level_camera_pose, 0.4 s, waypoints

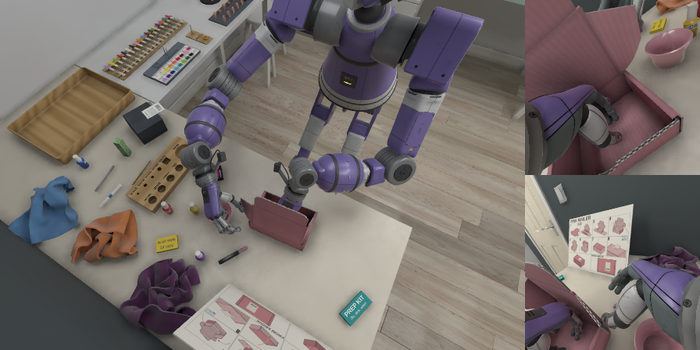R -85 802 293, 68 71 -19, -27 -1 -96, 46, tips 14 18 124, 23 79 125, 6 79 125, -10 40 66. L 43 902 317, 3 100 6, 49 -6 87, 21, tips 15 -29 125, 24 -64 125, 6 -65 125, -10 -40 66. Base. Camera 1700, -2 88 48, 100 2 0
R479700323568571481473499404046t500500500i500500500m500500500r500500500 L511725329503600506549494587021t500500500i500500500m500500500r500500500 B500500500

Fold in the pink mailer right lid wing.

R486700327571566476468500405053t501495501i500499500m500499500 L511728329504600508549491587028i501491502m500496502
